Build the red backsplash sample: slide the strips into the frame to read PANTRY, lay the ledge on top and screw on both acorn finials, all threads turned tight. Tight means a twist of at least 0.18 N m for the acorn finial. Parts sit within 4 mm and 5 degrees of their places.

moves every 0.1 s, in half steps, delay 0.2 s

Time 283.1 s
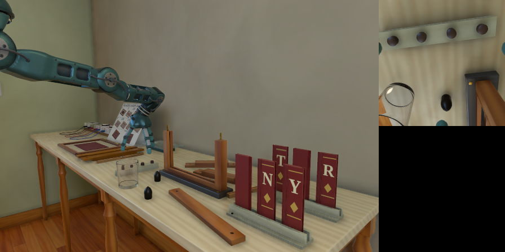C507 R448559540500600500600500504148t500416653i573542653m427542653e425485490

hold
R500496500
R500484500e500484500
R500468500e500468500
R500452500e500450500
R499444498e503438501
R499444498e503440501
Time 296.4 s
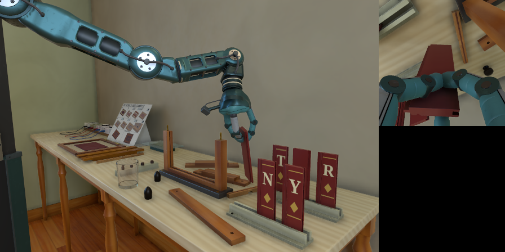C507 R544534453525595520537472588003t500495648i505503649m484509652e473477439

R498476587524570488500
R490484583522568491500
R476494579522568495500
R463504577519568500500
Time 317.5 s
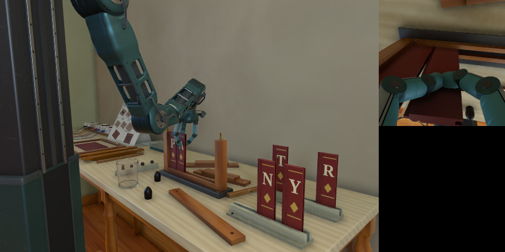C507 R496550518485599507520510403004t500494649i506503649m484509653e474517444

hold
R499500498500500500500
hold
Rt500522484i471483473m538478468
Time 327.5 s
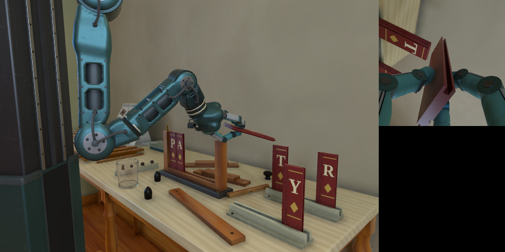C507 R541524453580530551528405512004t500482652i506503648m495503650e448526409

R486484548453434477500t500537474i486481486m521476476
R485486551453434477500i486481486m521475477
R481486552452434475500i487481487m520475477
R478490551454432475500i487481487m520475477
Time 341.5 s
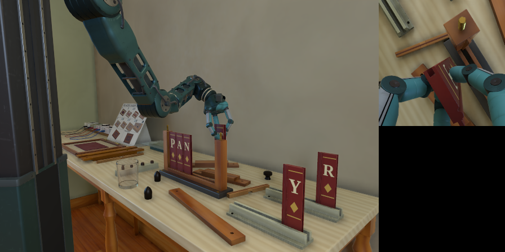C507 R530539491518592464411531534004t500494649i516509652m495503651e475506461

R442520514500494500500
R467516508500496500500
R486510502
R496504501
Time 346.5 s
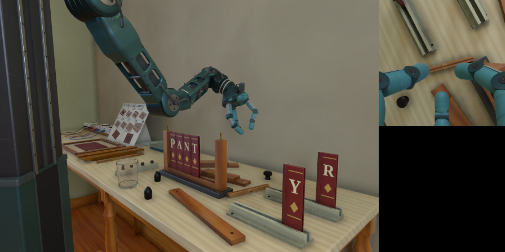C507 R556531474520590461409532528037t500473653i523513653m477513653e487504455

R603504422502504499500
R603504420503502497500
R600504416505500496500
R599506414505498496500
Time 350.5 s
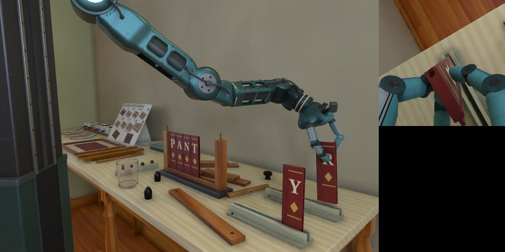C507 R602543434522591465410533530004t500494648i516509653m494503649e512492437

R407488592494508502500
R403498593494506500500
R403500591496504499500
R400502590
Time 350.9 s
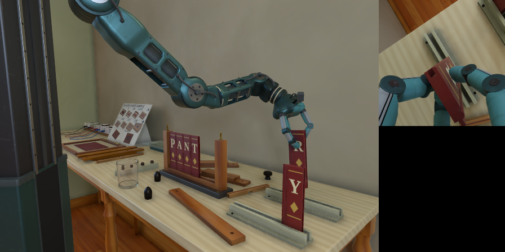C507 R585538451519590461412533533004t500494648i516509653m494503649e503498444

R400500588499502498500
R400500588501500497500
R399502586503498497500
R396502583505494496500
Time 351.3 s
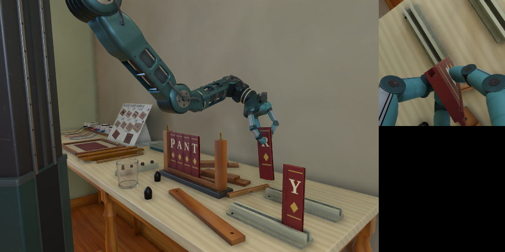C507 R565539469521589460413536534004t500494648i516509653m494503649e492503453

R392502576507492496500
R386504563510490497500
R385508547508492500500
R395514518503496503500
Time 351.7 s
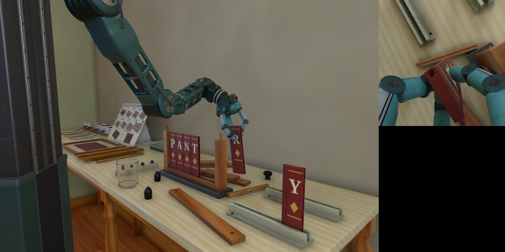C507 R544539486526590464412537531004t500494648i516509653m494503649e479506458

R413518491500500506500
R441518479497502509500
R465512482
R484506490497502505500
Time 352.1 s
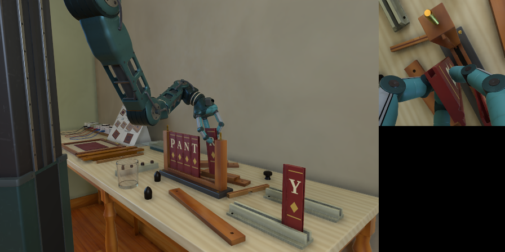C507 R523542489525591467411535529004t500494648i516509653m494503649e468512456

hold
hold
hold
R504502499504500505500
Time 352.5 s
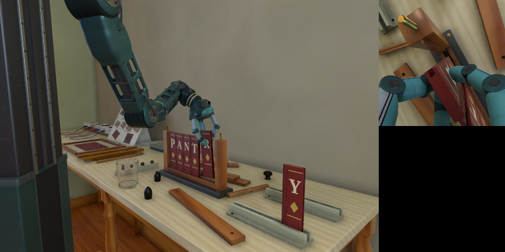C507 R520543488522591466410533530004t500494648i516509653m494503649e466514454

R507504496509502510500
R509506495515504514500
R510510493518504517500
R508516493516502516500
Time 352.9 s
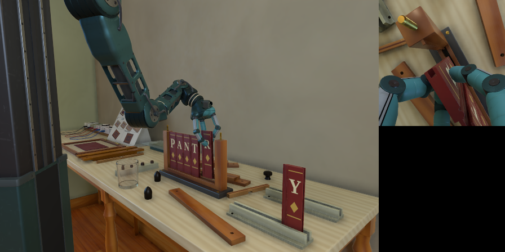C507 R521544487516594471409526533004t500494648i516509653m494503649e468514453

R506522494512500513500
R502522499509500510500
R499516503508500506500
R495508506505500503500
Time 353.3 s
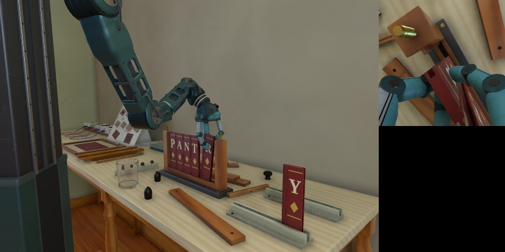C507 R522548486507598479407514535004t500494648i516509653m494503649e470514451

R492504507
R488502510497500497500
R487502512491500492500
R486502517489500491500
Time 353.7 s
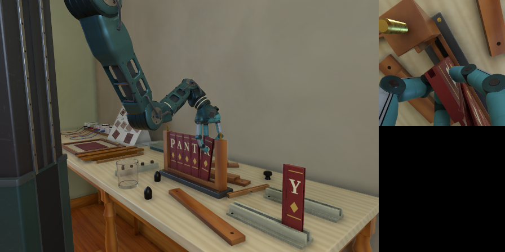C507 R521550488505598482407512536004t500494648i516509653m494503649e470515450

R485504519488500489500
R486504517488500489500
R489502512491500490500
R494502506494500495500
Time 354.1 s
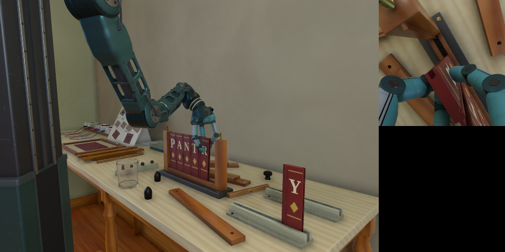C507 R518550491512596474408521534004t500494648i516509653m494503649e468514454

hold
hold
Rt500521485i460477466m529483472
Rt500512491i469482476m520488482
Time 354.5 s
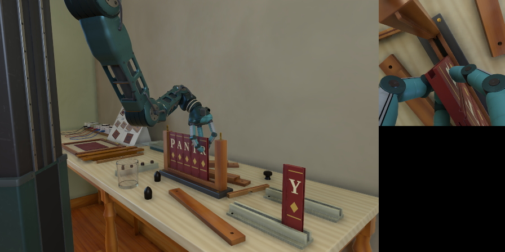C507 R517550492515594470409525533004t500494648i516509653m494503649e466513456

Rt500495500i488493492m501499497
Rt500482504i504502499m486508503
Rt500480505i506504500m483510504
Rt500482504i507504500m482510504
Rt500493502m491505502
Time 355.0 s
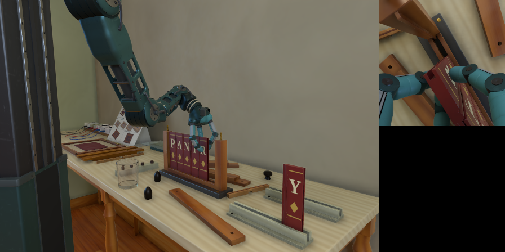C507 R517550492515594470409525533017t500483650i517510652m488507650e466513456

Rt500499500i501501500m498501500
R500498500t500503500m502499500
R500488500
R500474500
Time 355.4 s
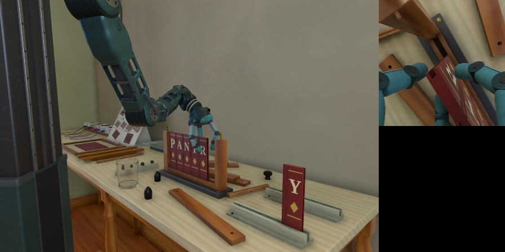C507 R517550492515594470409525533037t500473653i523513652m476514653e466513456

R500450500
R506430500t500499500i501500500m499500500
R534420494498502501500
R567426485496502501500
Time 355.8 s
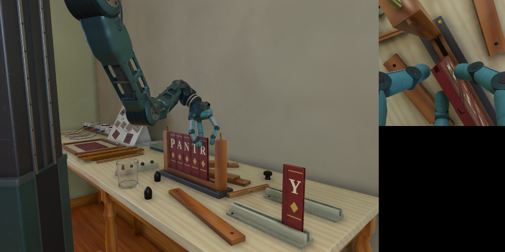C507 R517543492515594471409525533034t500475653i522513652m478513653e467512457

R597448474495502504500
R614470462495504506500
R615488445495504506500
R606498429497504505500
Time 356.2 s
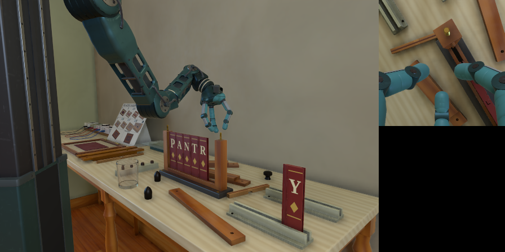C507 R532530488513594468409524534036t500474653i523513652m477513653e475507461

R596506418497504503500
R587508410
R583510405497500499500
R580512401497500499500
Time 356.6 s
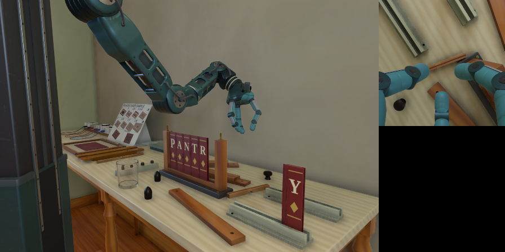C507 R555530471508593465409521537036t500474653i523513652m477513653e490503454

R580512401497500497500
R578510400497498497500
R575510399499496496500
R573508398500496494500
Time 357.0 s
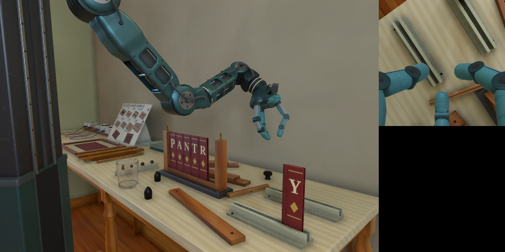C507 R569532453508593464410522536036t500474653i523513652m477513653e496503447

R570508396500496492500
R570506396500496492500
R572506396501494491500
R569506399501494491500
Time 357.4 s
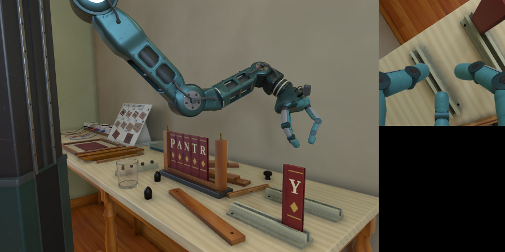C507 R584534431512592464409525534036t500474653i523513652m477513653e501503436

R557506409501494491500
R548502424501496491500
R533502446500496492500
R521500466
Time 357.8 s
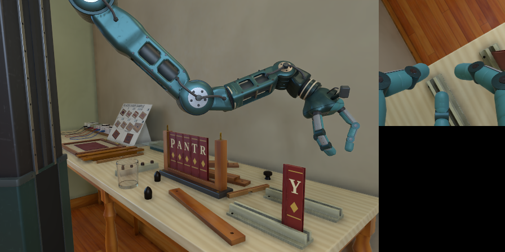C507 R597535411518592465410530531036t500474653i523513652m477513653e507501426

R508502487
hold
hold
hold
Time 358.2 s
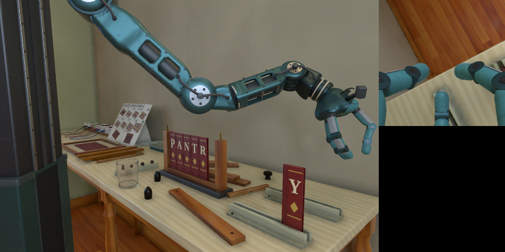C507 R601536405522591465410532529036t500474653i523513652m477513653e509500422

B499500500
B491500500
B477500500
B460500500
R487492500501500497500 B449500502
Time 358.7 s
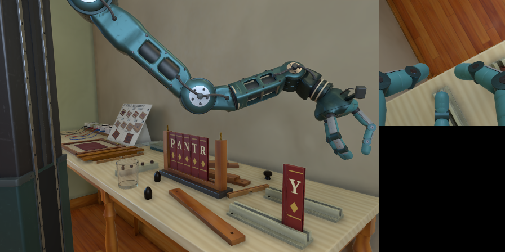C507 R601536405521591465410532529036t500474653i523513652m477513653e508500422

B443500502
R489492499 B445500502
B453500501
B467500501
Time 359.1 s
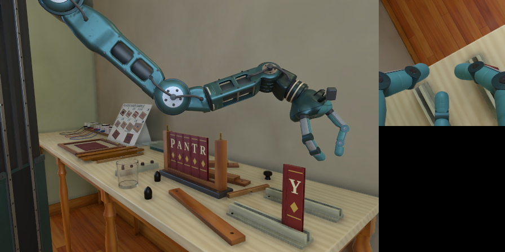C507 R581536404522591466410533530036t500474653i523513652m477513653e489500421

B484500500
hold
hold
hold
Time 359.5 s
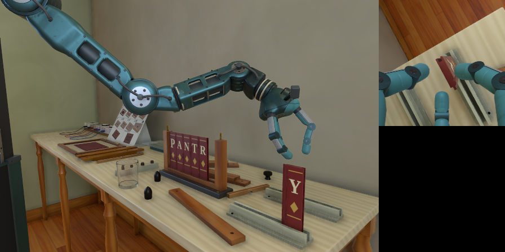C507 R565535405523591466410533529036t500474653i523513652m477513653e474501421

hold
hold
hold
hold
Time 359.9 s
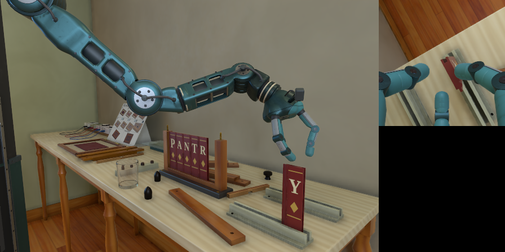C507 R568536405522591466410533530036t500474653i523513652m477513653e474501421

hold
R502512499
R499522498
R497540499
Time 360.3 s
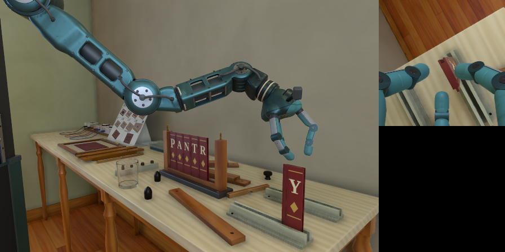C507 R567535404522591466410533530036t500474653i523513652m477513653e474501421

R498554501
R498562501
R500560500
R502546499
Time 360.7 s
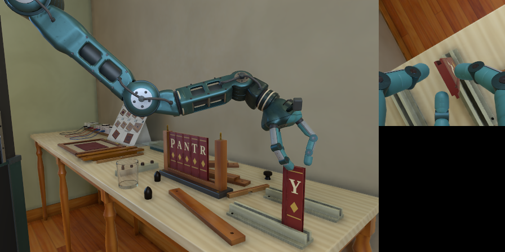C507 R567543404522591465410533530036t500474653i523513652m477513653e473501421

R500530500t500504500i498499500m503498500
R500514500t500506500i496498500m505497500
Rt500506500
Rt500506500i496498500m505497500
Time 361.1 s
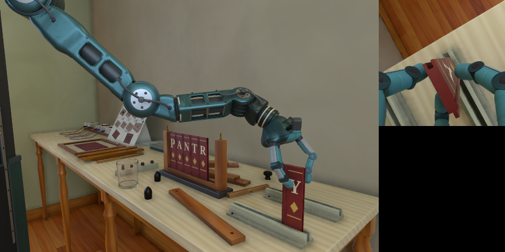C507 R567553404522591466410533530033t500476653i522513652m478512653e473502421

Rt500506500i496498500m505497500
Rt500506500i496498500m505497500
Rt500506500i496498500m505497500
Rt500506500i496498500m505497500
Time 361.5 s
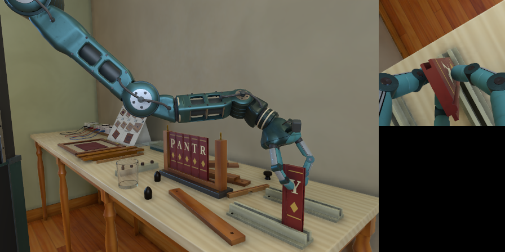C507 R567553404522591466410533530021t500483653i518510652m484509653e473502421

Rt500501500i499500500m505497500
Rt500500499m506497499
Rt500499499i500500499m506497499
R500500500m504498499
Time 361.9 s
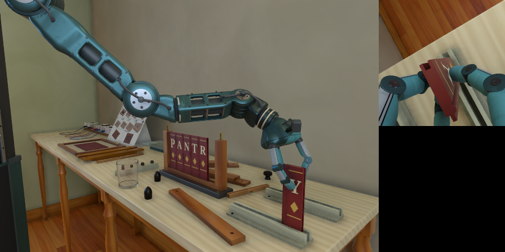C507 R567553404522591466410533530013t500487653i517510653m489506653e473502421

Rt500513494i483490491m515491490
Rt500525486i469482479m527484477
Rt500530479i461477467m535480465
hold
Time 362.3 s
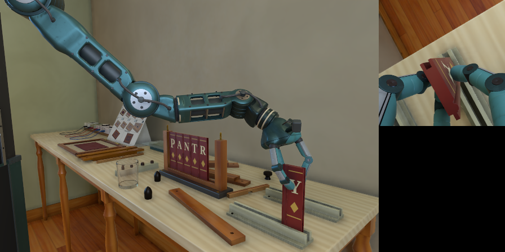C507 R567553404522591466410533530008t500490652i517510653m493504652e473502421

R500498500
R500488500m533481467
R500472500
R499450503t500525482
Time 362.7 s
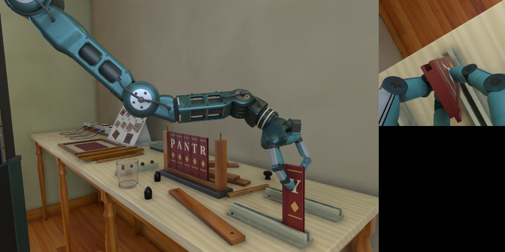C507 R567553404522591466410533530004t500494650i516509652m495503651e473502421

R495434512
R483426541503504495500
R470428570503508489500
R458436595505508484500
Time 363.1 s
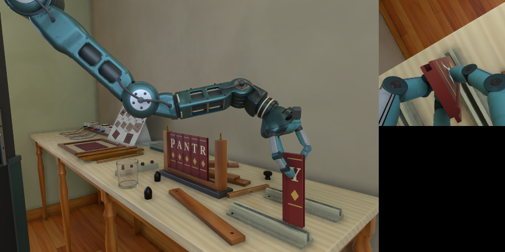C507 R566544405522591466410533530004t500494650i516509652m495503651e473502421

R453440605507508483500
R451444610509506482500
R450444608509506482500
R447446607509504482500
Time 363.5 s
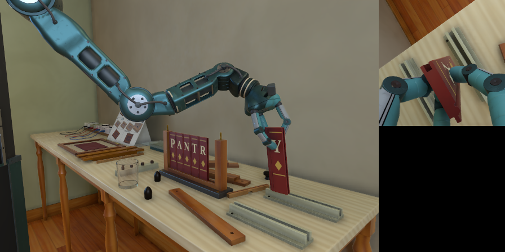C507 R559531422530590468416541536004t500494650i516509652m495503651e467506429

R447446607512502484500
R445446605512500486500
R445444605512498490500
R444444603511496496500
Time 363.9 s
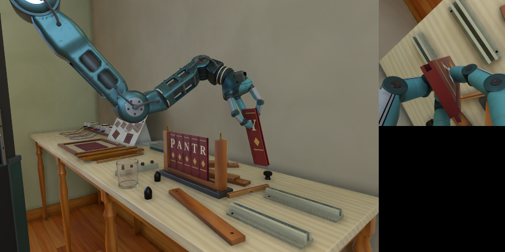C507 R549519445541587473423548541004t500494650i516509652m495503651e461507439

R444444603509494503500
R444446601505494515500
R443450598498492526500
R447468579483492533500
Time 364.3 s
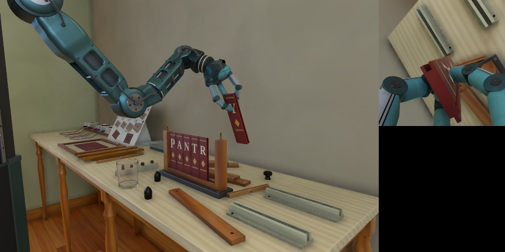C507 R538508466545587481424548543004t500494650i516509652m495503651e458504450

R454492554471492534500
R469506527472494525500
R483510505479496515500
hold
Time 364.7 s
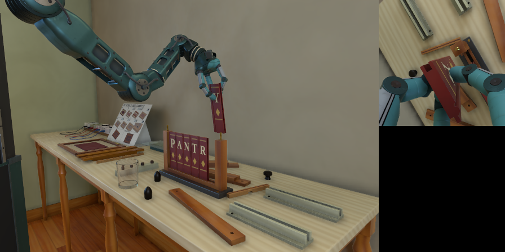C507 R527501483527593474413536534004t500494650i516509652m495503651e459492464

R499502496
R499500498500500500500
hold
hold
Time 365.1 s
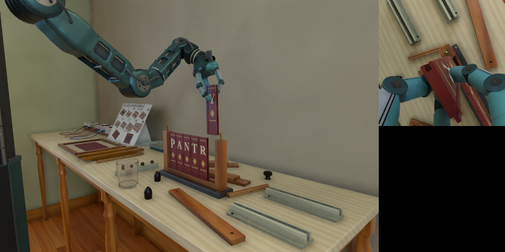C507 R524503483522591466410533530004t500494650i516509652m495503651e459490466

R502506499503504501500
R503512497505508503500
R503518497
R501520497
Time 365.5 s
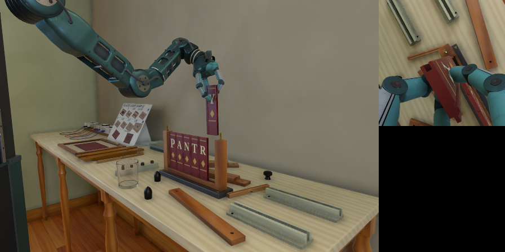C507 R524503483521592466410532531004t500494650i516509652m495503651e459490466

R501520497
R500518500
hold
R500504500
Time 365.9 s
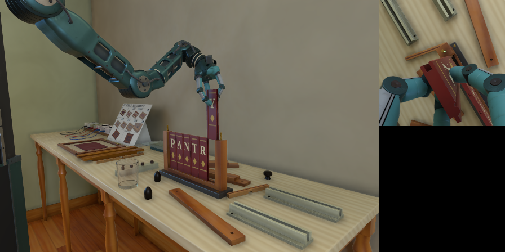C507 R525507483519592467411531534004t500494650i516509652m495503651e459491465

hold
hold
R500512500
R500528500
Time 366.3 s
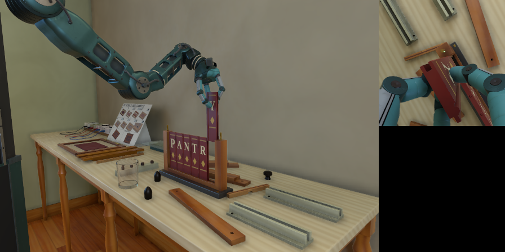C507 R525509483519592467411531534004t500494650i516509652m495503651e459492464

R498556501500498500500
R498576501
R500590500
R500592500
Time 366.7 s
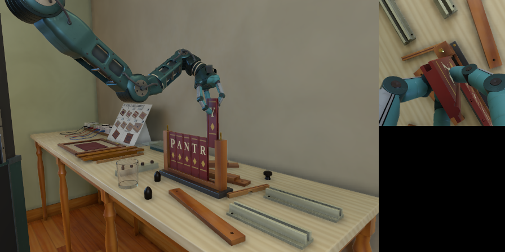C507 R525517483520592467411531533004t500494650i516509652m495503651e458494463

R499594498
R499590498
R500574500
R500558500
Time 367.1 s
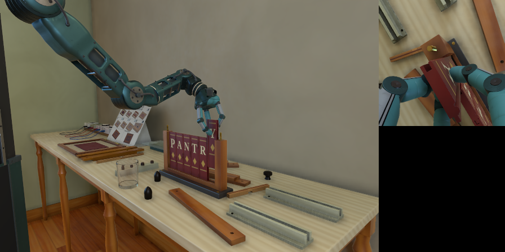C507 R525536483519592467411531533004t500494650i516509652m495503651e455499460

R500542500
R499534498
R500526500
R500522500
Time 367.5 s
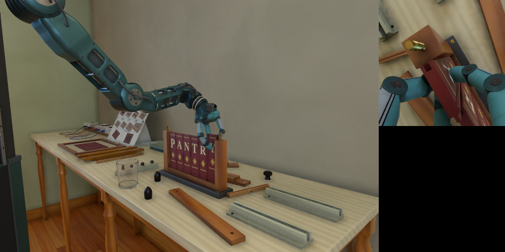C507 R525547483520592467411531533004t500494650i516509652m495503651e454501459

R500512500
hold
hold
Rt500521485i465480472m530483472
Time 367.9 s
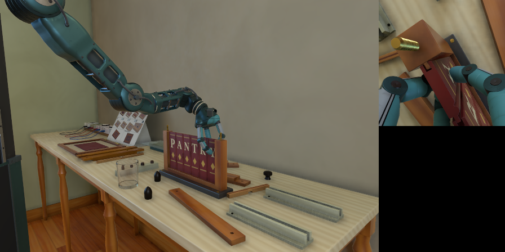C507 R525551483520592467411531533004t500494650i516509652m495503651e454501458

Rt500506494i479488487m513492488
Rt500488501i498499498m492505499
Rt500481503i506503500m484510502
Rt500481504i507504501m483510503
Rt500488502i507504501m486508503
Rt500495501i503502501m495503501
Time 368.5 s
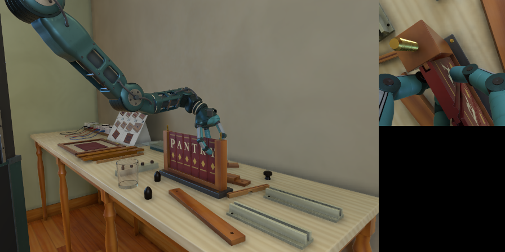C507 R524551483520592467411531533022t500480651i519511652m485509651e454501458

Ri500500499
R501492497i499499500m501499500
R501482497
R501460497t500491500i505503500m496503499
